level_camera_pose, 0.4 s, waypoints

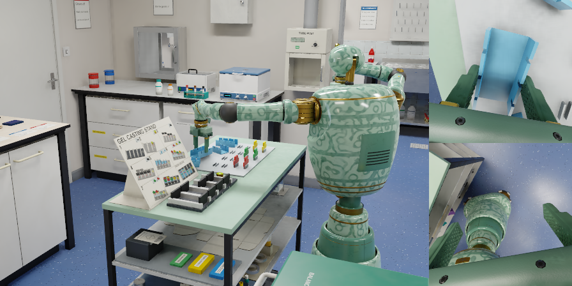R 672 505 2493, 0 100 0, 92 0 38, 110. L -67 690 2284, 0 100 0, 79 0 -61, 56. Base. Camera 741, 0 28 96, 100 0 0
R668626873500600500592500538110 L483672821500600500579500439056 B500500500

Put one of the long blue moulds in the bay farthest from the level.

L486656812500600500591500459051
